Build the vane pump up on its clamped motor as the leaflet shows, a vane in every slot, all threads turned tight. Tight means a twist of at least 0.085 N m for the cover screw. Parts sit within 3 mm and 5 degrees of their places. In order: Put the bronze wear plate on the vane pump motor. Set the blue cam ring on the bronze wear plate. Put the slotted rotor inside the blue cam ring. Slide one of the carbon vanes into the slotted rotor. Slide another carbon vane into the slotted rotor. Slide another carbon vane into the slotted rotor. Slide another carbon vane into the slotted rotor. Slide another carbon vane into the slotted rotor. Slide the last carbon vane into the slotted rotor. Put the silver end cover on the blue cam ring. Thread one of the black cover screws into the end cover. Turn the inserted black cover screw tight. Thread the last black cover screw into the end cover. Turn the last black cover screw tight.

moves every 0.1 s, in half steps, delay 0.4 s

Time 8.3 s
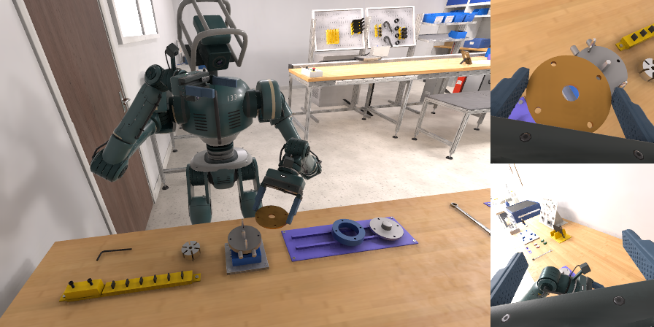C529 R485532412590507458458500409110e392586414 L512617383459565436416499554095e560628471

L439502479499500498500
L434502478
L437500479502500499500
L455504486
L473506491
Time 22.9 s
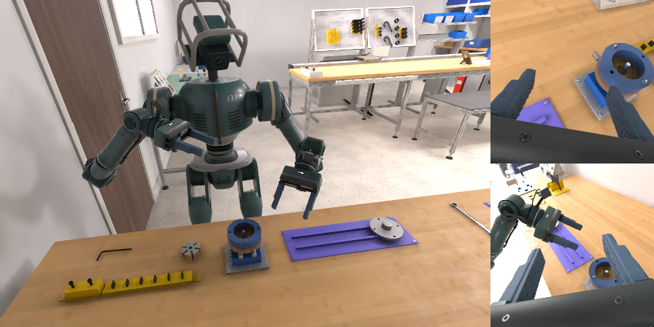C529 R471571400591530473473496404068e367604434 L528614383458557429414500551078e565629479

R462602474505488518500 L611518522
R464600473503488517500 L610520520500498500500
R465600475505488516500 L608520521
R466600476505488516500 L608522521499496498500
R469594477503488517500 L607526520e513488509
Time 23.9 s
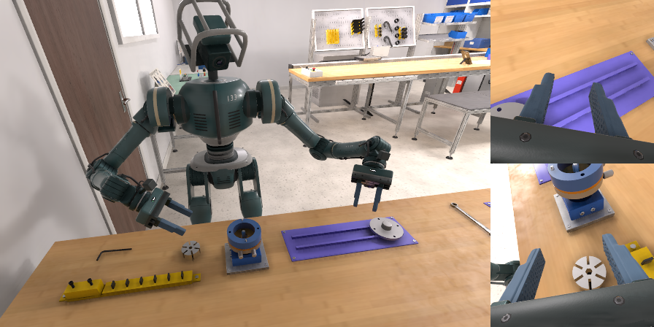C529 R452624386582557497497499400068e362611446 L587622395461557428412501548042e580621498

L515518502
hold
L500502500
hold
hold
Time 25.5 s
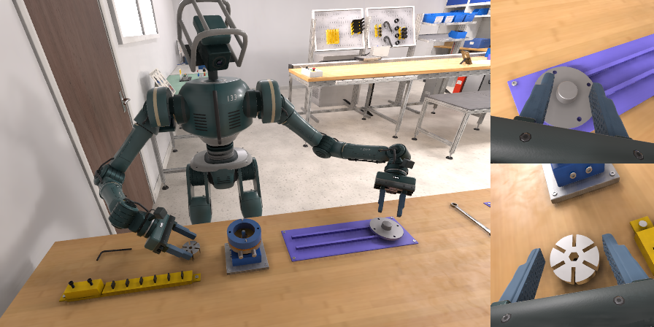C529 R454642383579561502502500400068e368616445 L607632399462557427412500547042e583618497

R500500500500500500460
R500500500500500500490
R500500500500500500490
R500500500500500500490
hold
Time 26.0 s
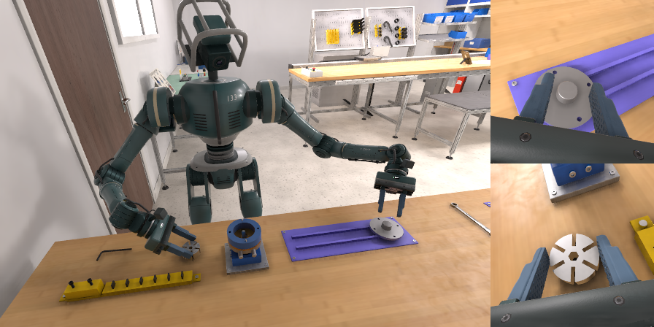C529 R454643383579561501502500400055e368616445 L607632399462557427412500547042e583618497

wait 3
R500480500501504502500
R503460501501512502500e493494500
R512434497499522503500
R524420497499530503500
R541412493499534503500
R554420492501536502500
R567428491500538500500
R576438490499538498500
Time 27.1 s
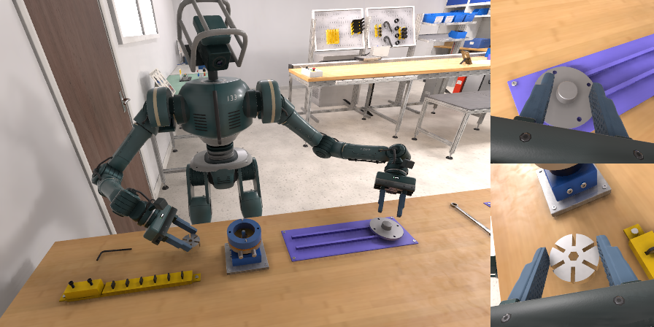C529 R455635383578563495493500400055e366615445 L607632399462557427412500547042e583618497

R583450490501538497500
R588460489501536497500
R585476489498534497500
R578490489497532495500
R555506494498526497500
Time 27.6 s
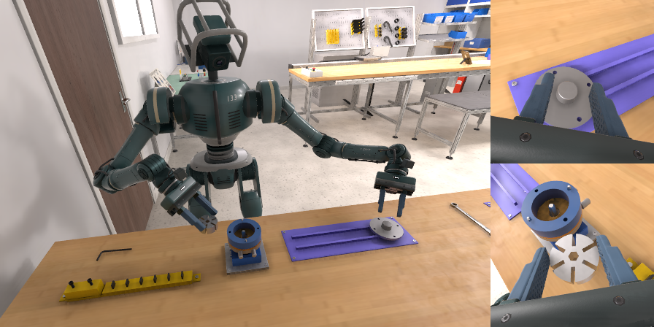C529 R472614381569564467457499410055e374612435 L607632399462557427412500547042e583618497

R531516497499516498500
R513514499499508498500
R502506499
hold
hold
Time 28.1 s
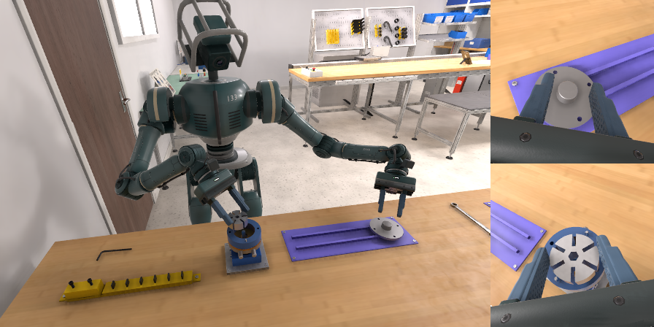C529 R492611378559562448434500425055e396614427 L607632399462557428412500547042e583618497

R500500500
hold
R502500499
R508508495
R514516491
R510518494
R503514498
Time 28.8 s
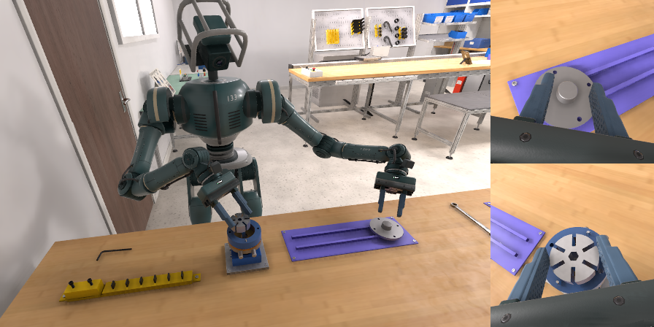C529 R492613378558562447432500426055e398616428 L607632399462557427412500547042e583618497

R501510502500498500500
R500508500
R500504500
hold
hold
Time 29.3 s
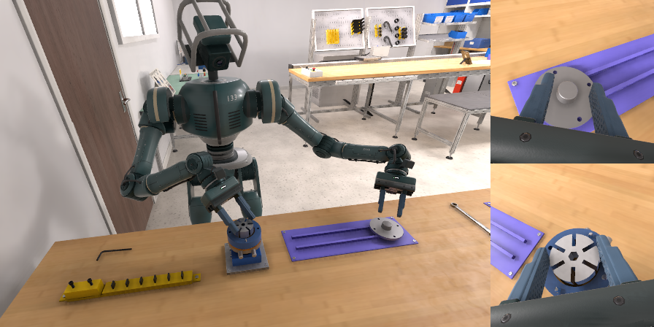C529 R495616377558562447432500426055e399617428 L607632399462557427412500547042e583618497

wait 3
R501498502
hold
hold
R501504502
R501510502499500498500
R501510502
R501508502500500500510
R501504502500500500509
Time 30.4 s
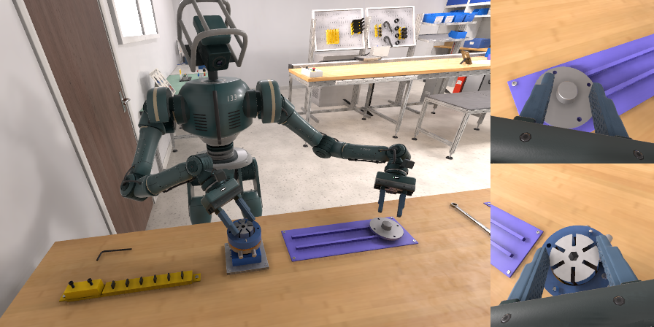C529 R495618377558562447433500426055e399617429 L607632399462557427412500547042e583618497

hold
hold
hold
hold
hold
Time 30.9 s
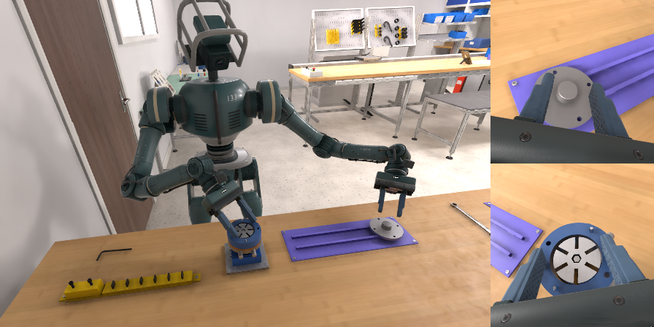C529 R495619377558561447433500426064e398618430 L607632399462557427412500547042e583618497

hold
R499502498
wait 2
R496488498506502501500
R491476496509504504500
R476472489518508505500
R459480483524512508500
R447490479530516510500
R442502480530516510460e497482488
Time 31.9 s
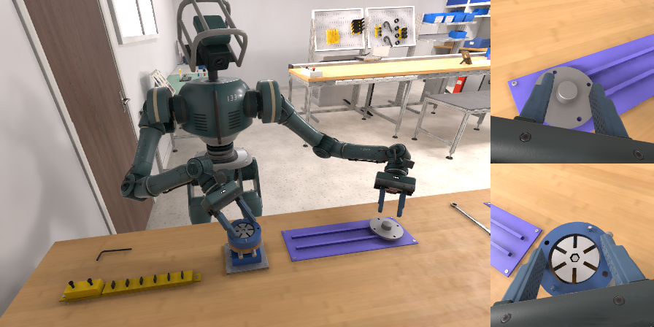C529 R494619377558563448432501426064e399617429 L607632399462557427412500547042e583618497

R441510478529518512460
R441514478529518512460
R443516477529520512462
R444522479527520513500
R444524479527520516500
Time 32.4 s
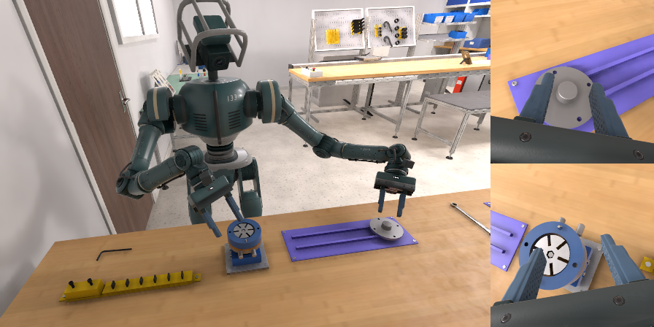C529 R483615372547577457424511436062e399611424 L607632399462557427412500547042e583618497

R445526480527520516500
R448528481524522516500
R449532480522522517500
R452536481523520518500e500472486
R456540483523522518500e505472485
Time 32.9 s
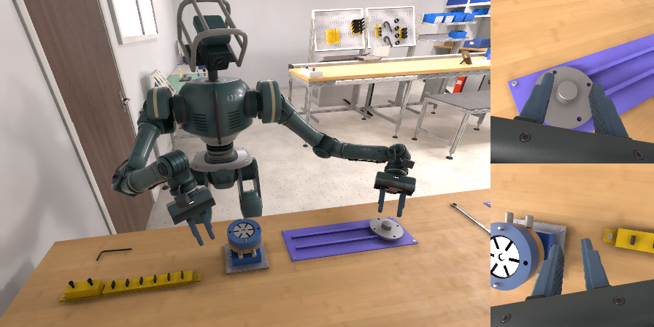C529 R468620366530591473413515454017e398606421 L607632399462557427412500547042e583618497

R461542487521522518500
R470542490518518517500
R484534494511514514500
R493524497506510510500
R497514499
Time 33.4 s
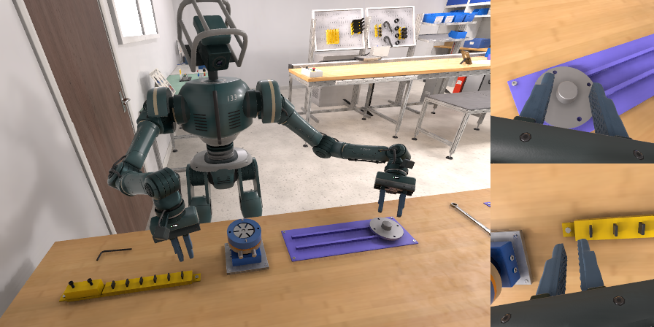C529 R455629361511599490404508475015e399600418 L607632399462557427412500547042e583618497

R499504498501502502500
hold
hold
hold
R501512502
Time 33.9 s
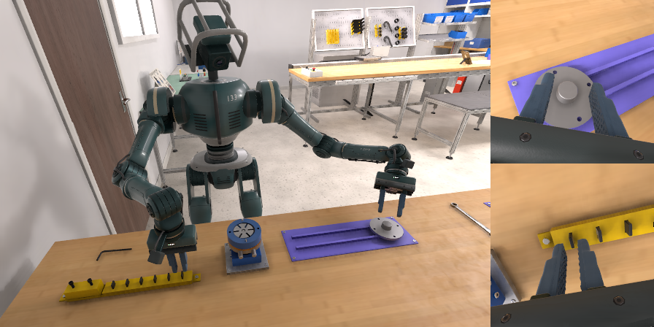C529 R450637360500600500401500487015e403599416 L607632399462557427412500547042e583618497

R501522502500498500500
R499526503
R501520502
R500514500
hold
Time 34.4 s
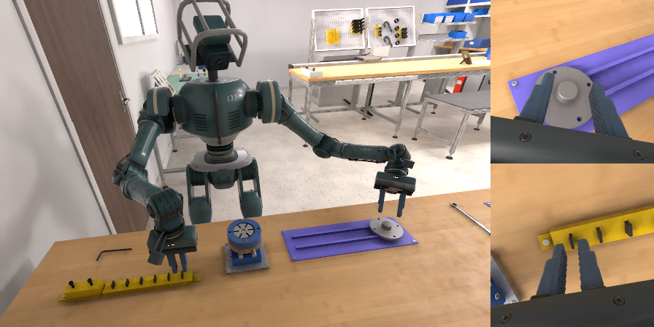C529 R451638360500600500401500487015e403599416 L607632399462557427412500547042e583618497

R500502500
R500500500499500498485
hold
R500500500
hold
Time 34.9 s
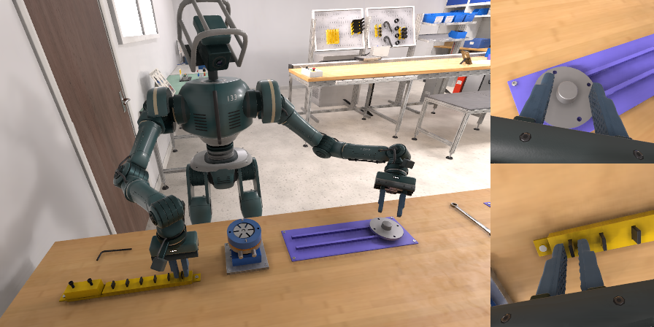C529 R451643360500600500401500487015e403600417 L607632399462557427412500547042e583618497

hold
hold
R503482501500496500500
R509462504500492500500
R529442508500486500500
R551432513500480500500e524454478
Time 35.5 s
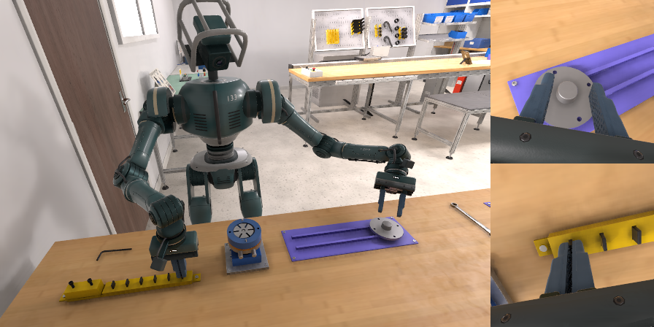C529 R451643360500600500401500487003e403601417 L607632399462557427412500547042e583618497

R569430520501476502500e529436475
R578432522502476499500e534430476
R582438524502476499500e540430482
R584444525500474500500
R590448526500474500500
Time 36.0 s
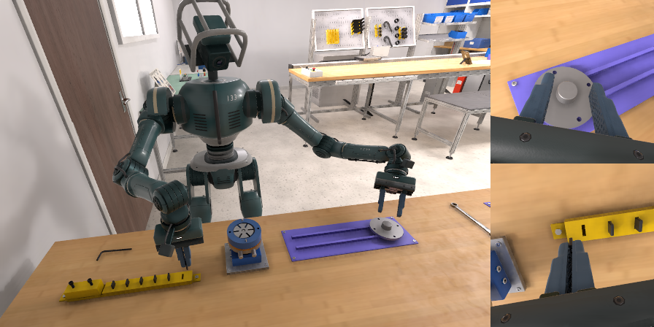C529 R457632362500600499403500476003e405595415 L607632399462557427412500547042e583618497

R593456527502474499500
R590472526499476498500
R582492524499478498500
R555512515500484500500
R529522508500490500500
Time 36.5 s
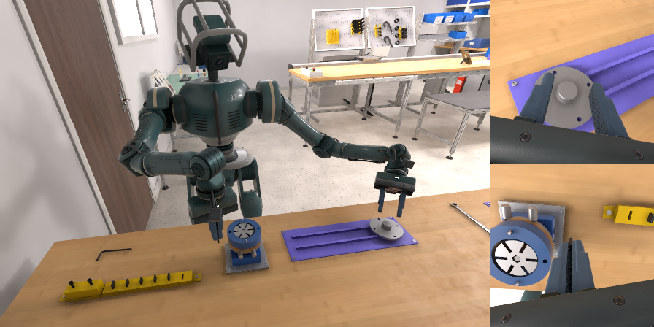C529 R479616368500600500411500454003e419579411 L607632399462557427412500547042e582618497

R508518502499494498500
hold
R500502500500500500500
R500500500
hold
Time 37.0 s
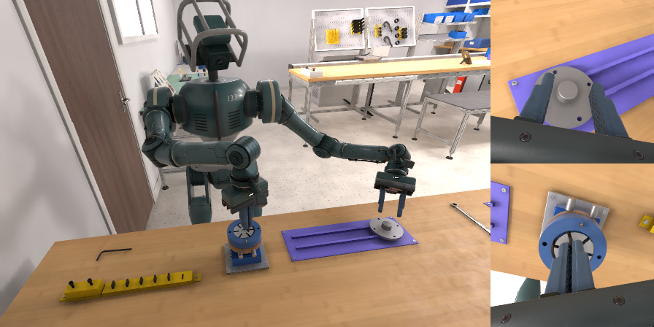C529 R496614374500600500420500440003e434575413 L607632399462557427412500547042e583618497

hold
hold
R500508500
R499516503
R499516503
R500510500
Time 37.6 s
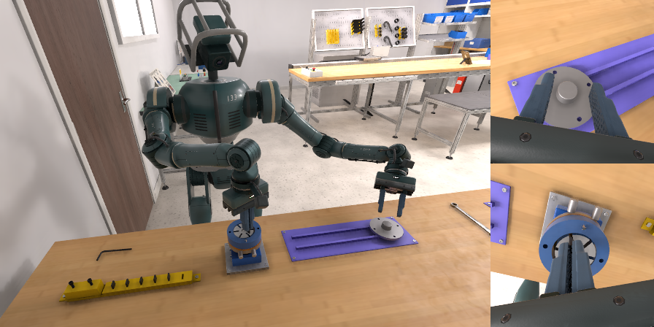C529 R496615374500600500421500439003e434575413 L607632399462557427412500547042e583618497

R500508500
R500508500
hold
R500502500
hold
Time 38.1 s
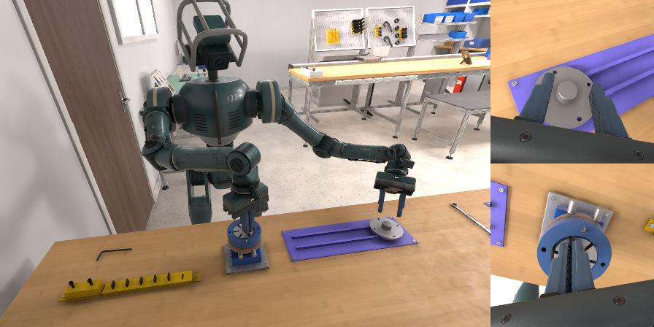C529 R496618374500600500421500439003e433577413 L607632399462557427412500547042e583618497

hold
R500508500
R500514500
R500514500
R500506500500498500510
R500502500500498500509
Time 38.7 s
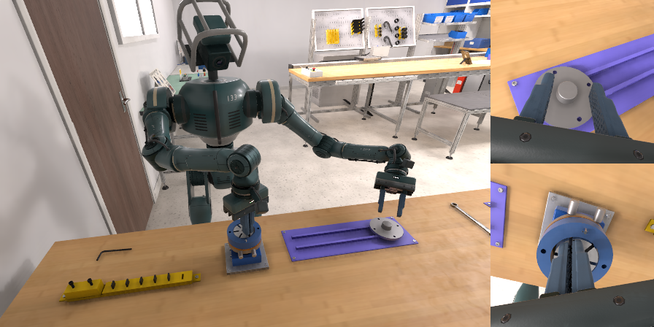C529 R496619374500600500421500439003e433578413 L607632399462557427412500547042e583618497

hold
hold
hold
hold
R492482498500504500500
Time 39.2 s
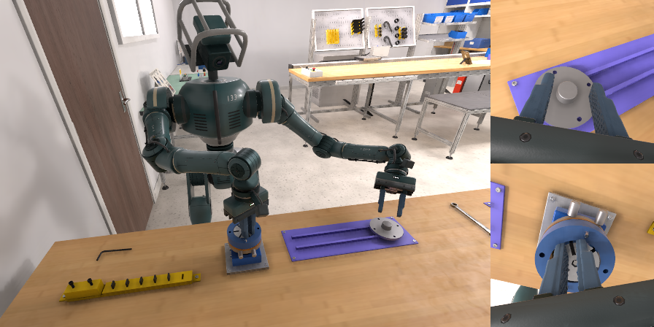C529 R496622374500600500421500438012e433579414 L607632399462557427412500547042e583618497

R480466494500508500500
R448472485500514500500
R420490478500522500500
R400510473500526500500
R397522473500526500503
R397532473501524502500e421528503
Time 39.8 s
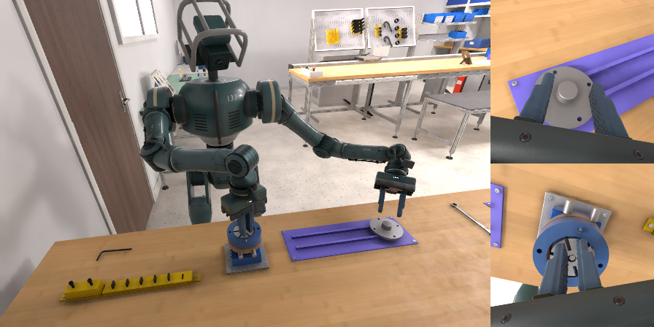C529 R494618373500600500420500440012e431577413 L607632399462557427412500547042e583618497

R397538473501526502500e427532508
R400544473500526500500
R405548473500526500500
R414554476500524500500
R426558480500522500500
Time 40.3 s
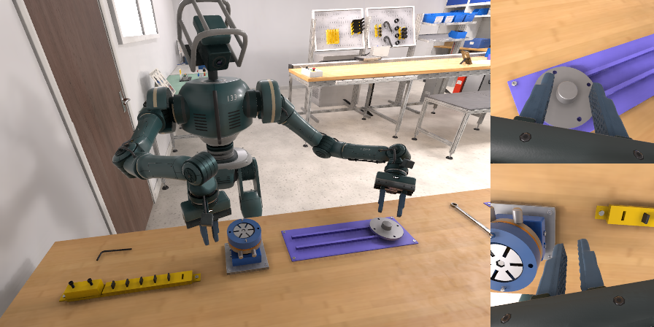C529 R469621366500600500409500459015e410582411 L607632399462557427412500547042e583618497

R450552489500516500500
R474540493501512502500
R491522496
hold
hold
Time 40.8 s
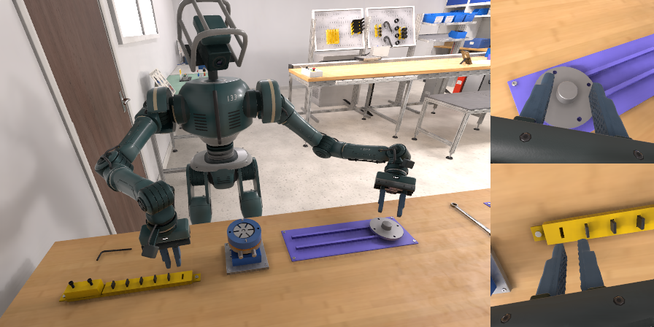C529 R445634360500600500402500482015e394589415 L607632399462557427412500547042e582618497

hold
hold
R501510502
R501518502
R502516499
R502508499
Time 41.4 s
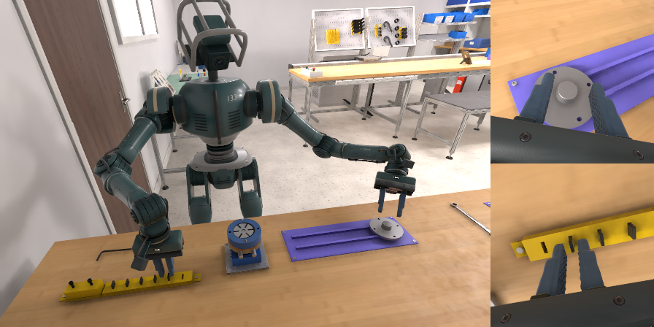C529 R442640359500600500401500487015e393591416 L607632399462557427412500547042e582618497

hold
hold
R500500500499500498485
hold
R500500500500500500500
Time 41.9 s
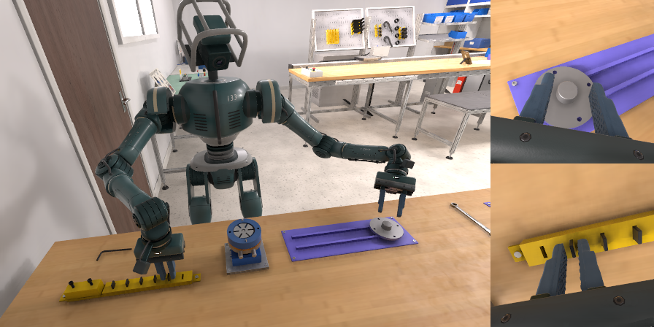C529 R442643359500600500401500487015e393592416 L607632399462557427412500547042e582618497

hold
hold
hold
R503480501500498500500
R510458505500494500500
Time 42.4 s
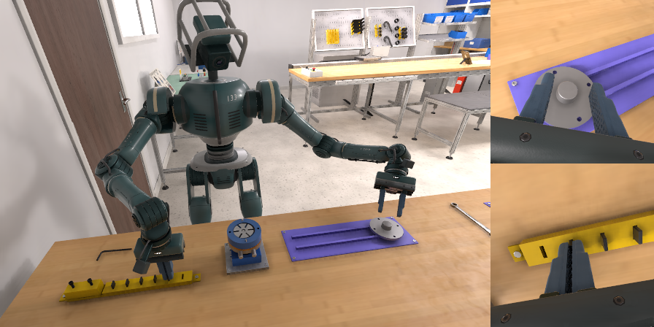C529 R442643359500600500401500487003e393593416 L607632399462557427412500547042e582618497

R531440516500486500500
R555436527500478500500
R574436534500476500500
R581440539500474500500
R588446541500474500500e547466484
R591452542502474499500e550456485
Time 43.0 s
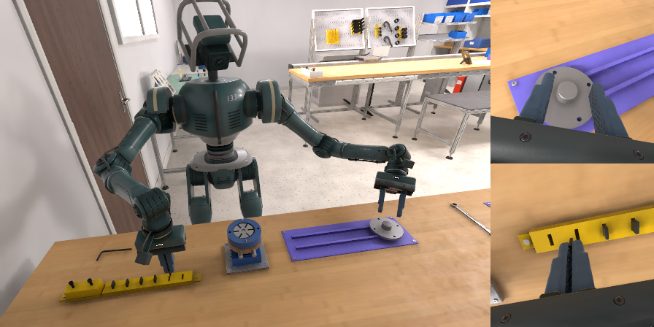C529 R445635360500600500402500482003e393590415 L607632399462557427412500547042e582618497

R592458544502474499500e554454487
R592466544500474500500
R589478543500476500500
R582488540502478499500
R559506529502484499500
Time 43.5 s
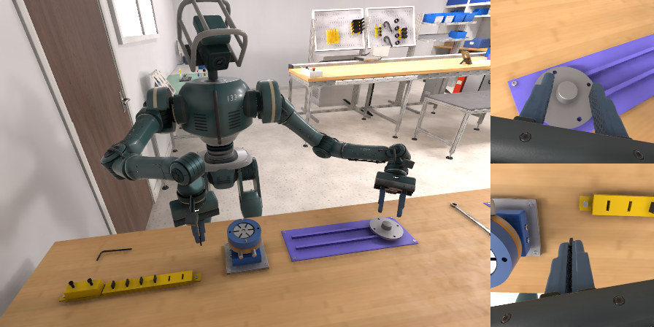C529 R467620371500600500409500459003e404581411 L607632399462557427412500547042e582618497

R533518515499488498500
R513516506
hold
hold
hold
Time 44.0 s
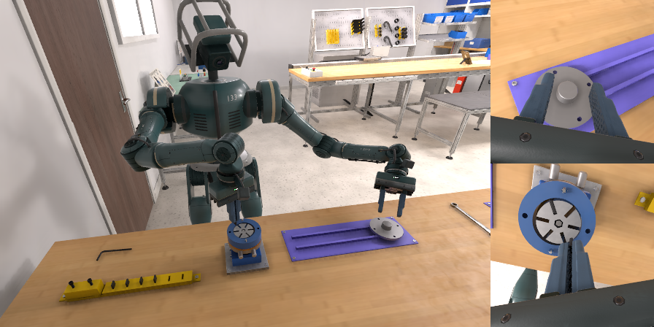C529 R488615382500600500419500441003e420576411 L607632399462557427412500547042e583618497

R499506498
R500512500
R500512500
R500508500
hold
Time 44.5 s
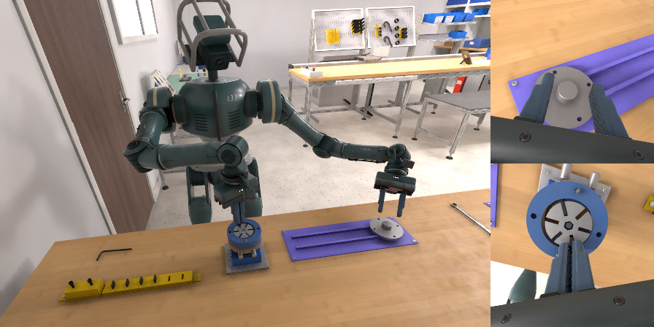C529 R490617383500600500421500439003e421577411 L607632399462557427412500547042e583618497

R500502500
hold
hold
R500508500
R500514500
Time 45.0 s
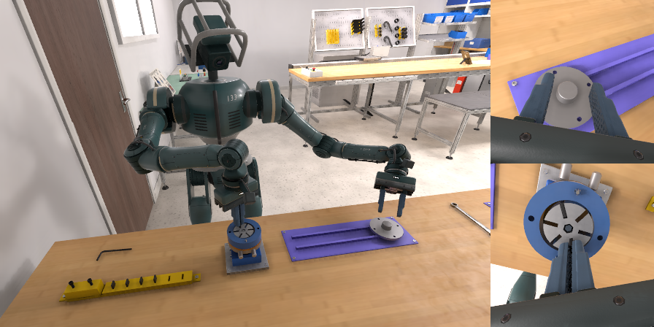C529 R490619382501600500421500439003e421578411 L607632399462557427412500547042e583618497

R498512501
R500506500501500502510
R500502500501500502509
hold
hold
hold
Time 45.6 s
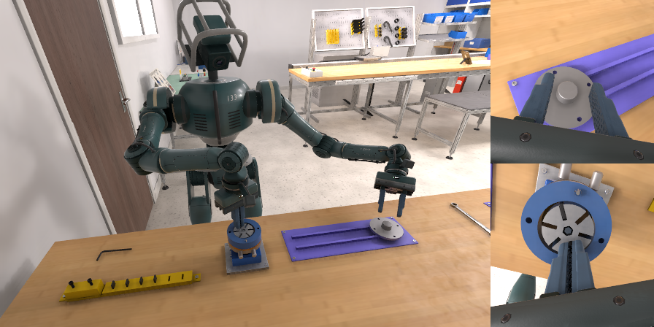C529 R490622383500600500421500439003e421579411 L607632399462557427412500547042e582618497

hold
R496484498499502498500
R487468494499506498500
R458468482500512500500
R431480470500516500500e446486494
R413496463500520500500e429484496
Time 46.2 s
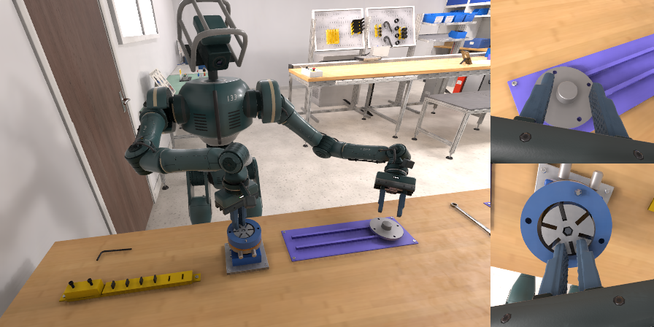C529 R490622383500600500421500439012e421579411 L607632399462557427412500547042e582618497

R406510460500522500503e426490499
R405522458500522500500e429504504
R407528462501522502500e437512509
R407534462501522502500e444520512
R409536461500522500500e445516514
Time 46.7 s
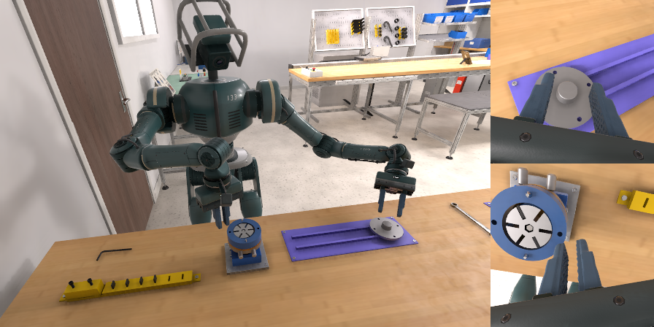C529 R477616377500600500414500449012e410575410 L607632399462557427412500547042e582618497

R413544463500522500500e450516515
R416548465500522500500
R426554469500522500500
R438554473498518501500
R458548482498514501500
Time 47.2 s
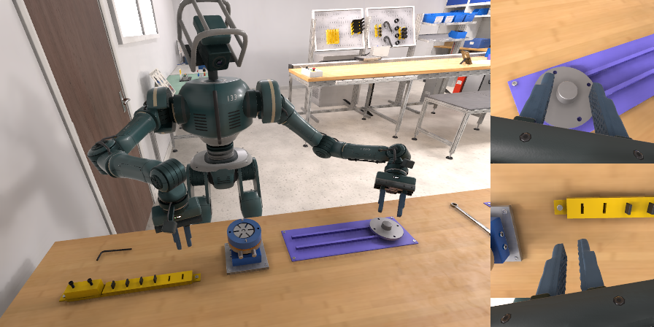C529 R451624366500600500405500467015e393578412 L607632399462557427412500547042e583618497

R480534491500510500500
R493520497
hold
R500500500
hold
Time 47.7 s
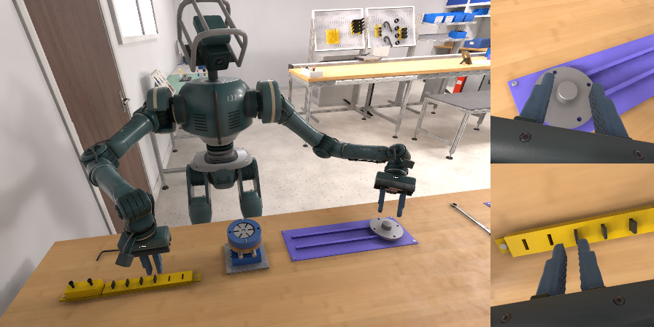C529 R434637358500600500401500485015e385583416 L607632399462557427412500547042e583618497

hold
R500510500
R500518500498500501500
R501516502
R500508500
hold
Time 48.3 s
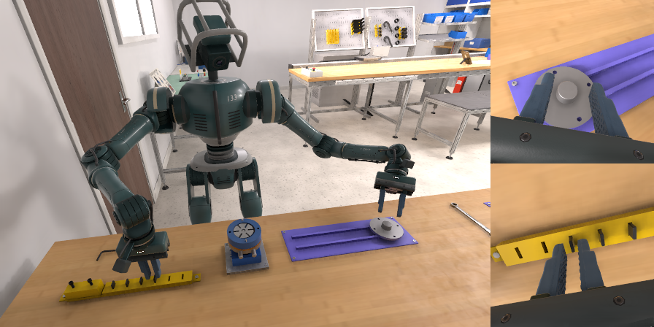C529 R433640357500600500401500487015e385584416 L607632399462557427412500547042e583618497

hold
R500500500500500500485
hold
hold
hold
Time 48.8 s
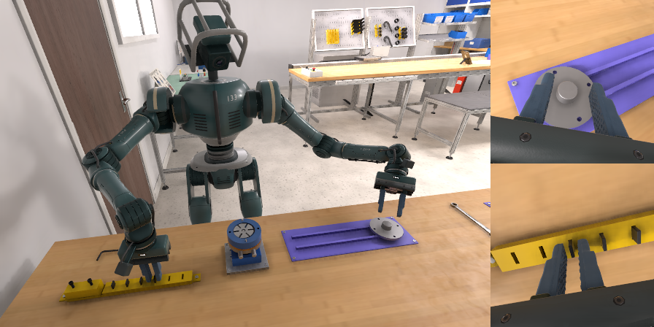C529 R433643357500600500401500487015e385586416 L607632399462557427412500547042e583618497

hold
hold
R503482501500502500500
R509462504500506500500
R531444509500512500500
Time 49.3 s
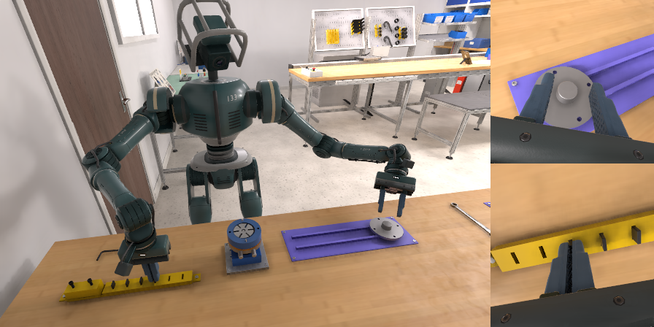C529 R433643357500600500401500487003e385586416 L607632399462557427412500547042e583618497

R554438513502516499500
R571438519502520499500
R582444521500522500500
R588450523500522500500
R590454523500520500500
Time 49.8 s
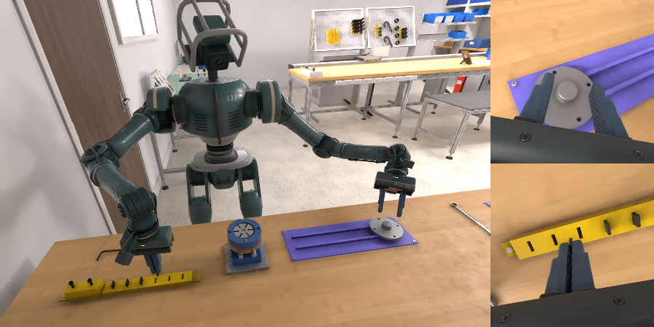C529 R437634359500600499400500493003e386583415 L607632399462557427412500547042e583618497

R594460526500520500500
R596464524500522500500
R596470524500522500500
R594476526500522500500
R592488525499520498500
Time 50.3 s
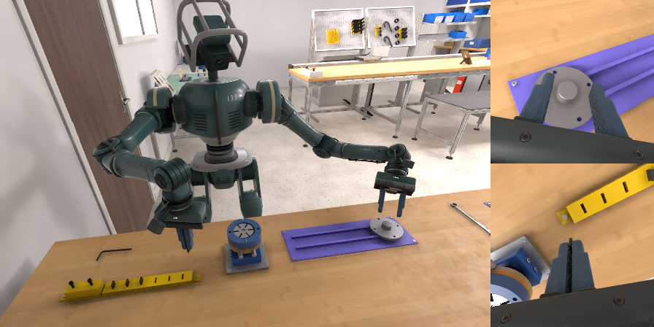C529 R460620365500600500401500513003e399577411 L607632399462557427412500547042e583618497

R585500522499518498500
R557516516500514500500
R529522508500508500500
R510518501
hold
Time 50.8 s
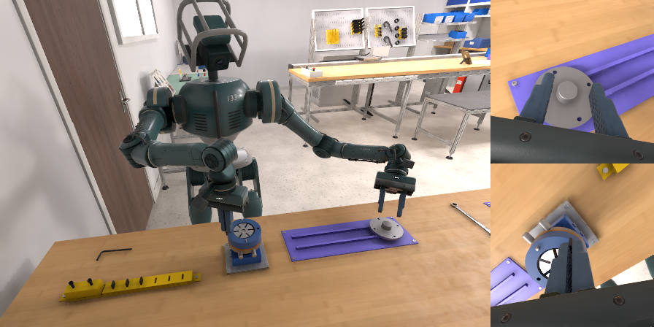C529 R485614372500600500405500532003e419573410 L607632399462557427412500547042e583618497

hold
R501500502500502500500
hold
R500500500500500500500
hold
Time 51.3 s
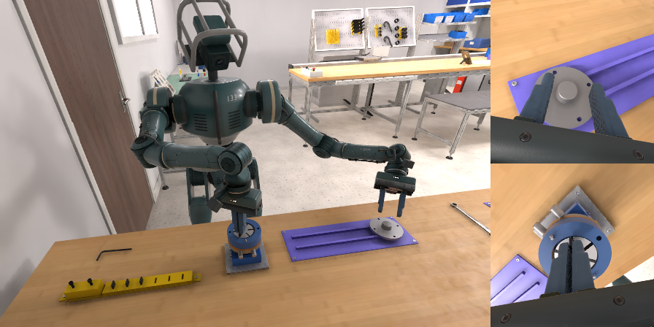C529 R491617373500600500407500537003e427574411 L607632399462557427412500547042e583618497

R500504500
R498508501
R498510501
R499508498
hold
hold
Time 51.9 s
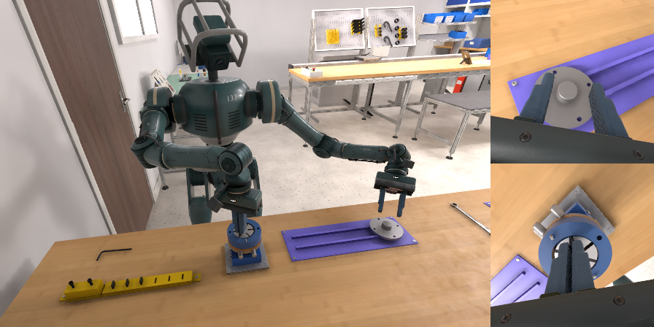C529 R491618374500600500407500538003e427574411 L607632399462557427412500547042e583618497

hold
R501508502
R501516502
R500514500
R499506498500500500510
R500502500500500500509
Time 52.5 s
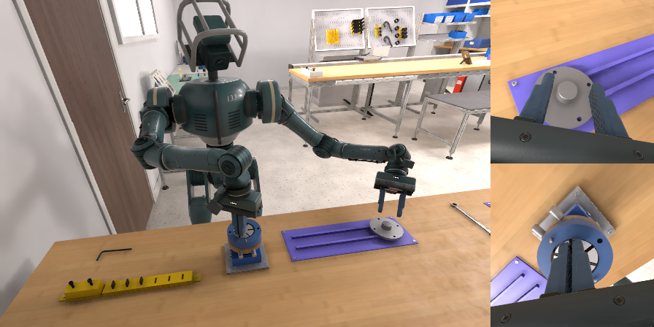C529 R491619373500600500407500538003e426575411 L607632399462557427412500547042e583618497

hold
R500500500
hold
hold
R497484499500498500500
